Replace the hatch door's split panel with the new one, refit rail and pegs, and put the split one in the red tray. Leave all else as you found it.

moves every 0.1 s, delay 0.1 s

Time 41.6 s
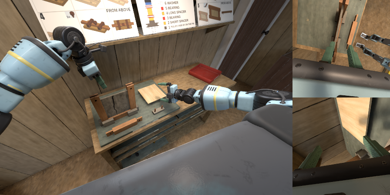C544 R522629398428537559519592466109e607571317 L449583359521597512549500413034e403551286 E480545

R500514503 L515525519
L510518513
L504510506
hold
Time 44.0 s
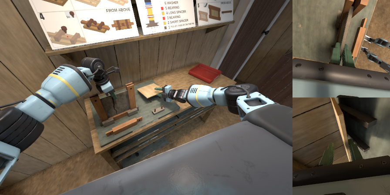C544 R516640411428535560518593467030e589574326 L454611366522597512548500412007e412564288 E480545

R500495500
R500498500
hold
R500500500500500500478
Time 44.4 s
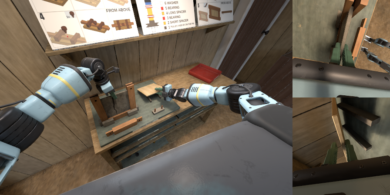C544 R516638411428535560518593467022e590573326 L454611366521597512548500412007e412564288 E480545

hold
hold
hold
hold
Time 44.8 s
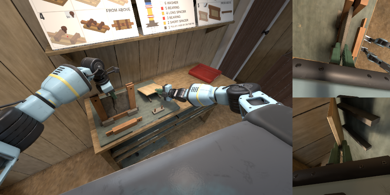C544 R516638411428535560518593467008e590573326 L454611366522597512548500412007e412564288 E480545

hold
Re498496502
Re495493504
Re494491505
R499500500e494491505
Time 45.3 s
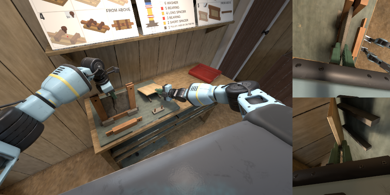C544 R516638411428535560518593467008e589572327 L454611366522597512548500412007e412564288 E480545

Re494491505
Re493490505
R500499500e493489505
R499491499497501499500 L500490500
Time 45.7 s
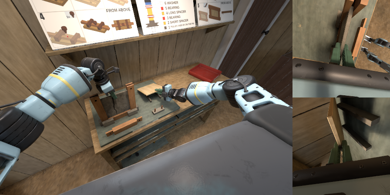C544 R516639411428535560518593467008e586568329 L454611366522597512548500412007e412564288 E480545

R498481496493503497500 L500475500
R497468494489504495500 L500460500500500500500
R496461491486504494500 L500454500
R496458490484505494500e516468496 L500451500
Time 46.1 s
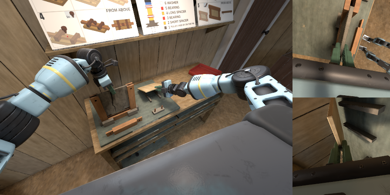C544 R515629409433547558522586455008e590559330 L454600366521597512548500412007e412559289 E480545

R495458489484505494500e515478494 L500451500
R494457489484505493500e509481496 L501451500
R495455491484505493500e502476499 L501451500
R496455491484504493500e495474501 L500452499
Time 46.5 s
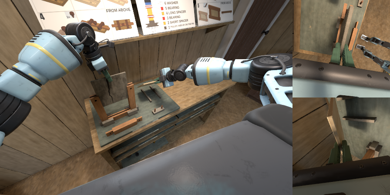C544 R512611405444567548526570433008e595547328 L454579366521597512548500412007e414547290 E480545

R495453491483502493500e491474502 L500451499
R495450491484501493500e485473504 L498452497
R496452491483500493500e480476505 L495459491
R495450493485498493500e476477505 L490469481
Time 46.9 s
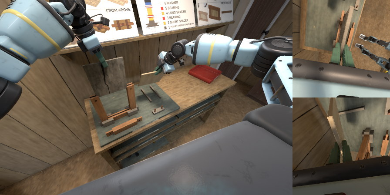C544 R511591400453583530531548417008e592536329 L454559365521597511548500412007e418535291 E480545

R495453494486497493500e473479505 L483486470
R495457494486496494500e468482506 L477498462500500499500e446507480
R495452495486495494500e460481506 L474499457e444499472
R493448493486494494500e452480504 L475496455e449492467
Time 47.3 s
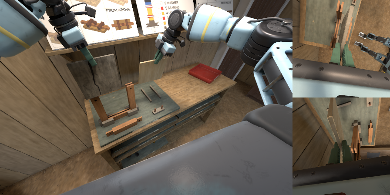C544 R510571397460591508539525411008e580527331 L446553351521597512548501412007e404533285 E480545

R489457489487495494500e447485503 L477499456e457496469
R484464487489496495500e444489500 L478500459e462501472
R475471483491497496500 L477499458
R465481478494497497500 L475499455
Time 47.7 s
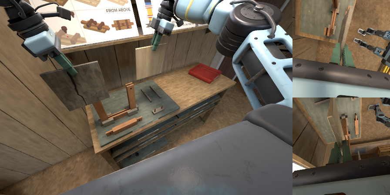C544 R504552392468594488547505412008e559520332 L436552334521597513548501412007e384532272 E480545

R460492474497498498500 L474499453e467502462
R459498473499500499500 L474498453e469496457
R459502474 L475497454e472497456
R459502475 L476498456
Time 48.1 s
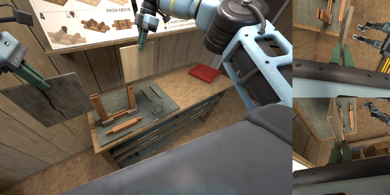C544 R487550381471594484549500413008e549517331 L425551314521597512548501412007e370532256 E480545

R459503475e486496496 L480499464
R459503474e483495495 L485499473
R460503474e481497494 L492499485
R461504475e479499495 L497500495
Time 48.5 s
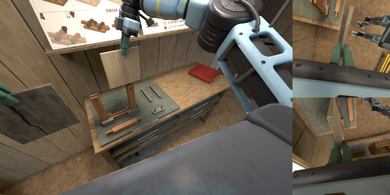C544 R469551370471594484549500413008e543515329 L417551300521597512548501412007e363533241 E480545

R467503479e480499495
R475502485e484500496
R486499491e491499497
hold
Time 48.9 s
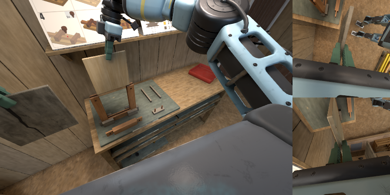C544 R457552362471594484549500413008e535515327 L416551300521597512548500412007e362534240 E480545

hold
hold
hold
hold
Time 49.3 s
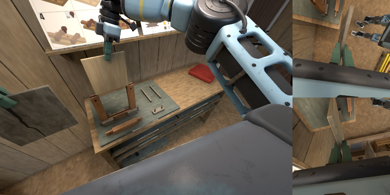C544 R456552362471594484549500413008e534515327 L416551300521597512548500412007e362534240 E480545

R497502504
R495505509
R494508511 L500500500
R495507510
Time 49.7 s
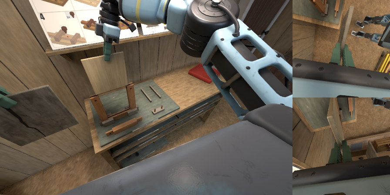C544 R455554364471594484549500413008e531517327 L416551300521597512548500412007e362534240 E480545

R497507505
R499507501
R500506500
R501506500
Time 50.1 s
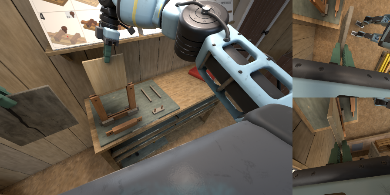C544 R453557366471594484549500413008e528519326 L416551300521597512548500412007e362534240 E480545

R500504500
hold
hold
hold
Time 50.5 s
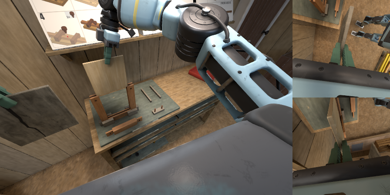C544 R453559366471594484549500413008e528520327 L416551300521597512548500412007e362534240 E480545

R500511500
R500523500
R500526500500500499500
R500521500
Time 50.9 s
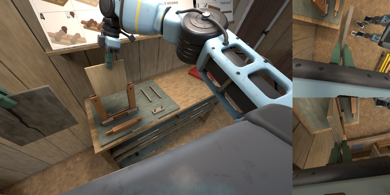C544 R453565366471594484549500413008e530522328 L416551300521597512548500412007e362534240 E480545

R500524499e505506504
R500531500e506509505
R500538500e506515506
R501544500e505520506
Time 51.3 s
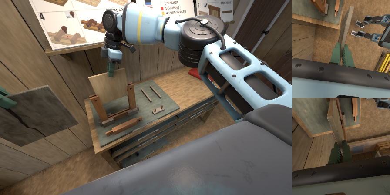C544 R453577366472595484549500413008e532526330 L417551299521597512548500412007e362534240 E480545

R501547500e503522505
R500547500e501523504
R500544500e500523504
R500538500e499519502
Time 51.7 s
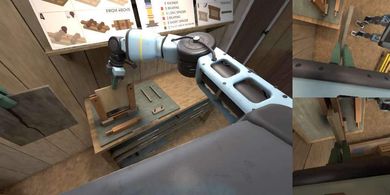C544 R453597366472594484549500413008e533535332 L416551300521597512548500412007e362534240 E480545

R500528500
R500520499
R500515499
R500513500
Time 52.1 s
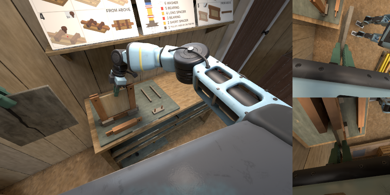C544 R453609366471594484549500413008e532542333 L416551300521597512548500412007e362534240 E480545

R500508500
hold
hold
R501502500
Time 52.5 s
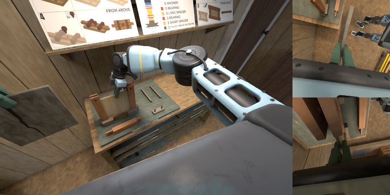C544 R453611366471594484549500413008e532544333 L416551300521597512548500412007e362534240 E480545

R501503500500500500527
hold
hold
hold
R500497500
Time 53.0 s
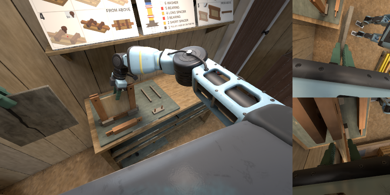C544 R453612366471594484549500413035e532544333 L416551300521597512548500412007e362534240 E480545

R499486500
R500473498500500500504
R504468488
R508473476500500500507e524473503
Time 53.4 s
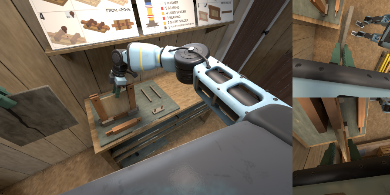C544 R453606366471594484549500413037e533541333 L417551300521597512548500412007e362534240 E480545

R512484463e530474503
R515497456499500501505e532480503
R514512457
R512526464
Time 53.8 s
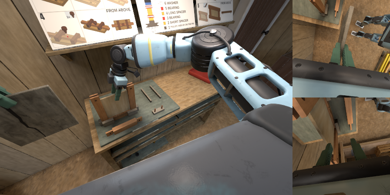C544 R458599352471594484549501413049e545531334 L416551300521597512548500412007e362534240 E480545

R507539478
R503548491
R500552498e491527502
R499552501e489528501
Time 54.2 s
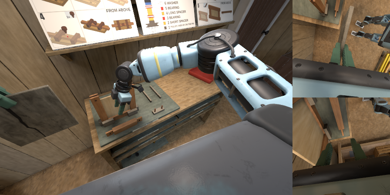C544 R461614341470594484548500413049e549536336 L416551300521597512548500412007e362534240 E480545

R499549502e489529500
R501548501e491530500
R500538501e492524499
R500528501
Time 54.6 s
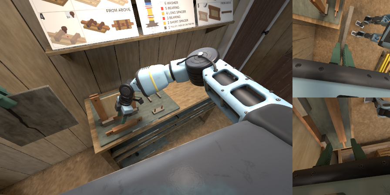C544 R461635342471594483549500413049e544548336 L416551300521597512548500412007e362534240 E480545

R499514501
hold
hold
hold
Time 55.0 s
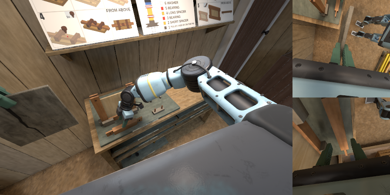C544 R461643342470594484548500413049e543553335 L417551299521597512548500412007e362534240 E480545

R501510499
R501521499
R501526499
R500524501
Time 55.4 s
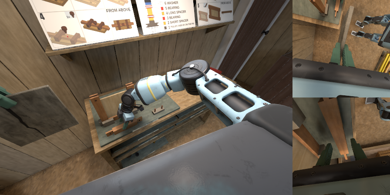C544 R461649341471594483549500413049e542556335 L416551300521597512548500412007e362534240 E480545

R500520500
R500516499
R500509500
hold
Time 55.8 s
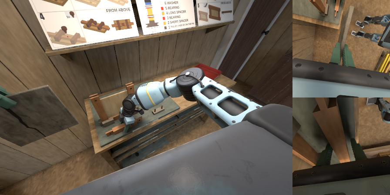C544 R461657341470594483549500413049e540563334 L417551299521597512548500412007e362534240 E480545

hold
R500500500500500500460
R500500500500500500460
R500500500500500500460
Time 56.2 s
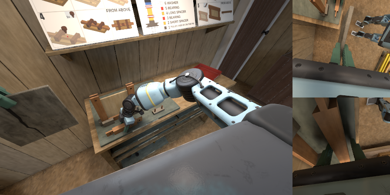C544 R461657342470594484549500413039e540564333 L417551299521597512548500412007e362534240 E480545

R500500500500500500468
hold
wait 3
R500485500e501486502
R500469500e505475505
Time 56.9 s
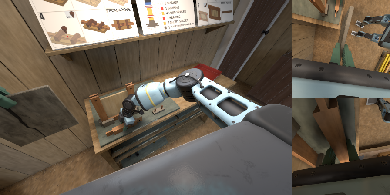C544 R461657342470594484549500413028e540564333 L417551299521597512548500412007e362534240 E480545

R500454501e509467506
R500451499e510468505
R499445502e510466503
R499445502e509467501
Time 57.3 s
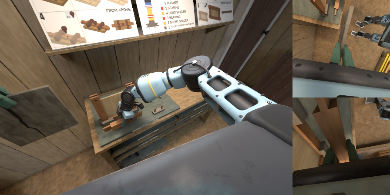C544 R461640342470594484548500413028e544551336 L416551300521597512548500412007e362534240 E480545

R498445502e508469500
R498446502e507471499
R499446502e506472498
R498446503e505473496
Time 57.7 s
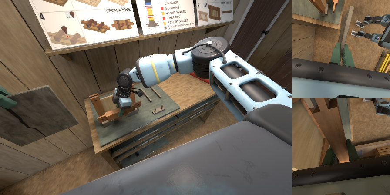C544 R461617343470594484549500413028e547537336 L416551300521597512548500412007e362534240 E480545

R497448506e501476495
R494452511e496481495
R488467521e485493497
R482483530e475504498
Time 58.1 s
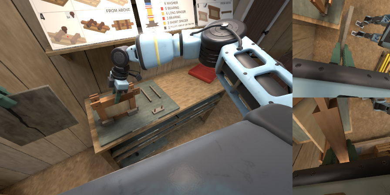C544 R459595346470594484549500413028e548527334 L416551300521597512548500412007e362534240 E480545

R482495530e472510498
R486499525
R493500514
hold
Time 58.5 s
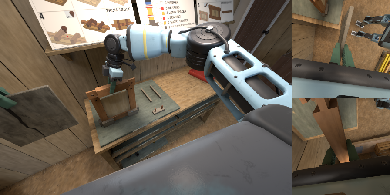C544 R452590357471594483549500413028e538530332 L417551299521597512548500412007e362534239 E480545

hold
hold
R497503505
R494505510
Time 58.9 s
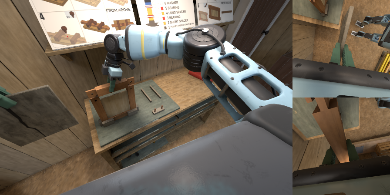C544 R452591358470594484549500413028e537531333 L417551299521597512548500412007e362534240 E480545

R493506512
R494506511
R496506506
R499507502
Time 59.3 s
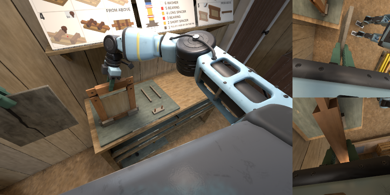C544 R449593363470594483549500413028e531535331 L417551299521597512548500412007e362534240 E480545

R500507500
R500507500
R500504500
hold
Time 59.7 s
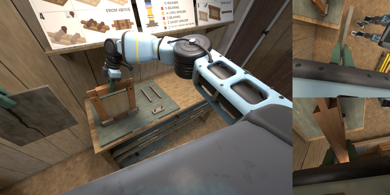C544 R449596363470594484549500413028e530536332 L417551299521597512548500412007e362534240 E480545

hold
R500509500
R500518500
R500519500
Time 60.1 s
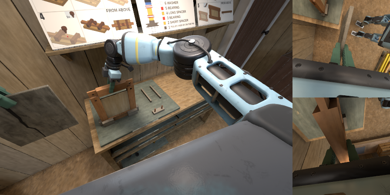C544 R449598364470594484549500413028e530537332 L417551300521597512548500412007e362534240 E480545

R500513500
R500510500
R501509499
R501506500
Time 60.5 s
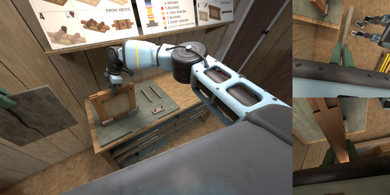C544 R449604363470594484549500413028e530541332 L417551299521597512548500412007e362534240 E480545

R500503500
hold
hold
R500503500500500500522
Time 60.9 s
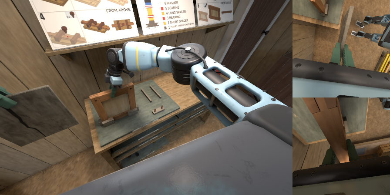C544 R449605364470594484549500413028e530542332 L416551300521597512548500412007e362534240 E480545

hold
hold
hold
R500496500
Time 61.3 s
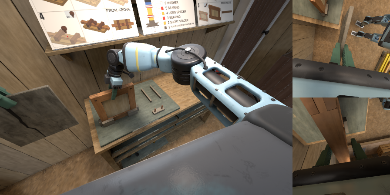C544 R449606363470594484549500413050e530542332 L417551299521597512548500412007e362534240 E480545

R500485499e500488498
R502471500500499500497
R512464502501496499500
R526468503503492498495
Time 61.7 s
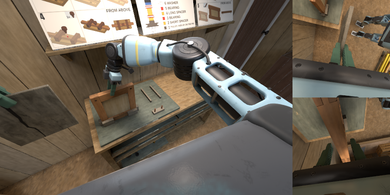C544 R449598364470594484550501413047e530538332 L416551300521597512548500412007e362534240 E480545

R539480506505487498500
R548493508506483498495e540488507
R551501508506482498500e541492506
R550501508506482498497e541493504
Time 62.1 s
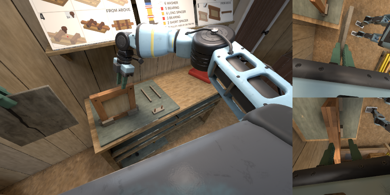C544 R467591366476596486566506425037e543531334 L416551300521597512548500412007e362534240 E480545

R547503507506482498500e537496502
R544507506506482497500
R539509506505482497500
R534513506504482497496
